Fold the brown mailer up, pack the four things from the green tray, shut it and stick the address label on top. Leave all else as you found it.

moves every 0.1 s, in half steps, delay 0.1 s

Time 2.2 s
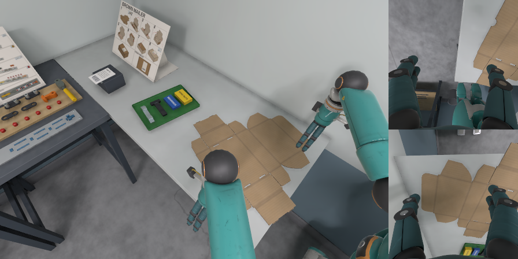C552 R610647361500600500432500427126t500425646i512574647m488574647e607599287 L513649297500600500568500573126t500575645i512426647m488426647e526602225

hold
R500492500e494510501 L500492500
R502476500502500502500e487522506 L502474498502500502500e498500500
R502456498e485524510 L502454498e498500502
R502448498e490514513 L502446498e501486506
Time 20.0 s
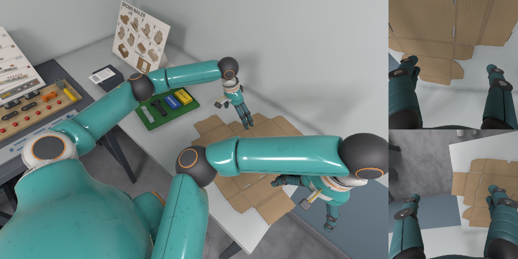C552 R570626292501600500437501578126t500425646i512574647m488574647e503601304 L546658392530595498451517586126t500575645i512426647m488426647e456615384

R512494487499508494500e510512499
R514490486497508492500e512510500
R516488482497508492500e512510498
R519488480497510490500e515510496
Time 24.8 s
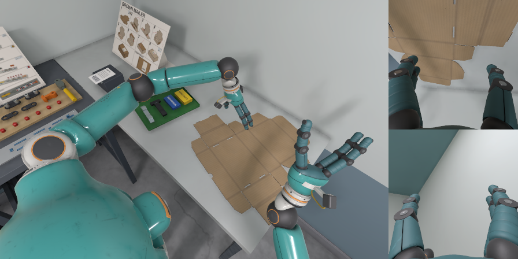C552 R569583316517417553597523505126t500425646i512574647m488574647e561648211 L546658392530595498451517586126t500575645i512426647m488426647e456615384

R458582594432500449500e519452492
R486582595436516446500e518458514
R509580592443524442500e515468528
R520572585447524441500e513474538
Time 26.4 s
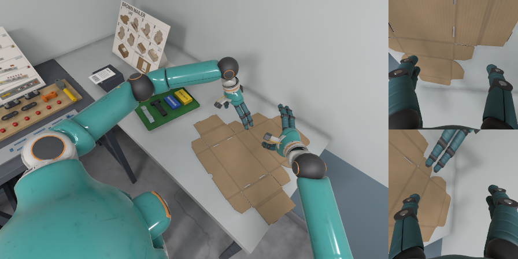C552 R573640361501551586519416550126t500425646i512574647m488574647e567625239 L546658392530595498451517586126t500575645i512426647m488426647e456615384

R510522485464480467500e498476530
R508518483466480469500e497476528
R506516481467480474500e497478526
R505510478469480476500e495476526
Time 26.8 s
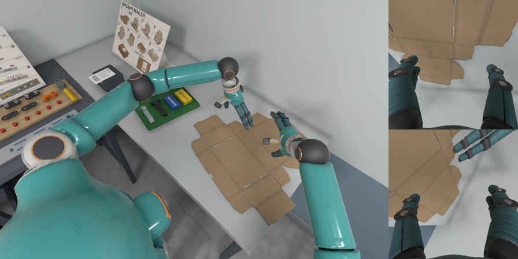C552 R575645357505572569490431572126t500425646i512574647m488574647e567620245 L546658392530595498451517586126t500575645i512426647m488426647e456615384

R505510478470480480500e495480524
R505502478472480482500e495480522
R503504478474480485500e495482522
R503498478476482485500e496482518
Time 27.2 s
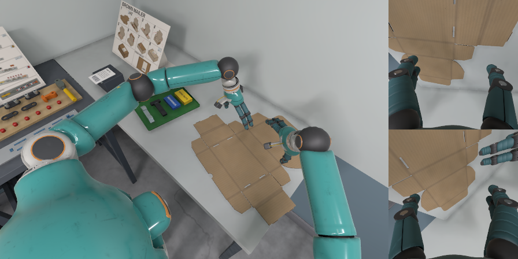C552 R577647352507585553469452582126t500425646i512574647m488574647e566616249 L546659392530595498451517586126t500575645i512426647m488426647e456615384

R502498480477484487500e496482518
R501500480479484489500e496486516
R500496482481484492500e496486514
R502494484485486494500e495486511
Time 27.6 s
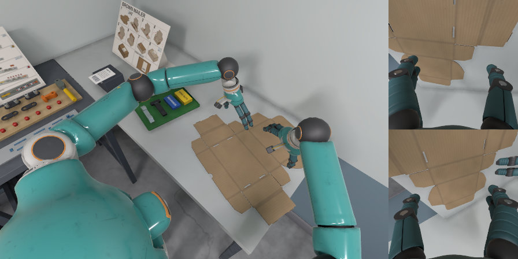C552 R577647347510591539454469583126t500425646i512574647m488574647e565612252 L546658392530595498451517586126t500575645i512426647m488426647e456615384

R500496486486490496500e497490510
R500494488488492497500e497492510
R499500490488492497500
R501494492492494497500
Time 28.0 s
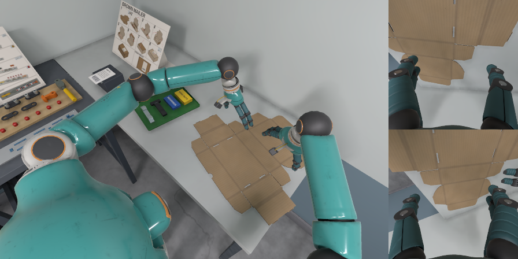C552 R577646344510595530447480582126t500425646i512574647m488574647e564610254 L546659392530595498451517586126t500575645i512426647m488426647e456615384

R499498494496496498500
R499500496498498500500
hold
hold
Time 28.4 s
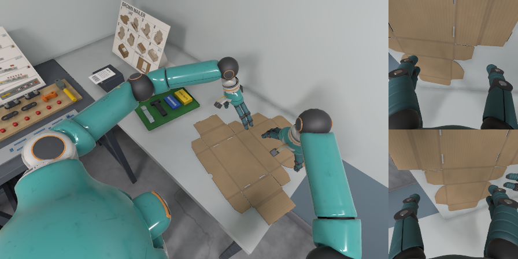C552 R577646342511596528444483581126t500425646i512574647m488574647e564610255 L546658392530595498451517586126t500575645i512426647m488426647e456615384

R504522497t500502500i500498500m500498500 L510546497
R509542493t500506503i500495502m500495502 L519590492502502500500
R511554491t500503500i500497500m500497500 L521602493
R511546491500502498500t500506502i500495502m500495502 L519580494
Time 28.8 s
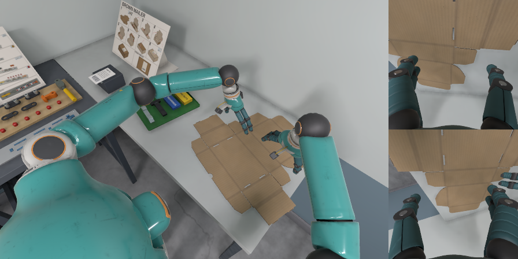C552 R578652342510596527444483581126t500428647i512571648m488571648e565614253 L549671391529596498452517586126t500575645i512426647m488426647e459623382

R511548489t500518504i500487504m500487504 L510560497500500500500
R509550491t500502499i500498499m500498499 L502538498
R511550491 L500520500
R511550491t500494496i500501497m500501497 L500512502
